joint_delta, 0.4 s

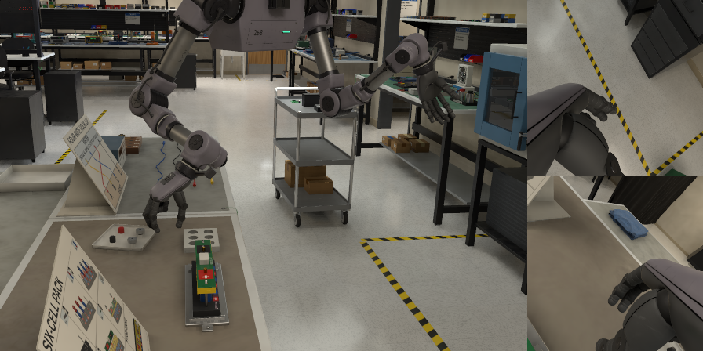R joints -26 24 102 -12 -90 116, 220 -505 126, 0 -1 -100, -28 -96 0, 44, tips 15 17 124, 23 77 126, 5 77 125, -11 40 66, -27 38 59. L joints 17 0 114 -20 -106 141, 526 349 388, 81 -4 -59, 44 -61 66, 96, tips 15 12 123, 26 -105 124, 5 -106 125, -16 -106 122, -40 -102 103. Torso joints 766. Base. Camera 1371 -1273 672, -69 67 -29, 69 72 2

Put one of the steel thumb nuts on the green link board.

R278541586464650539501t500500500i500500500m500500500r500500500l500500500 L500499500498501500500t500500500
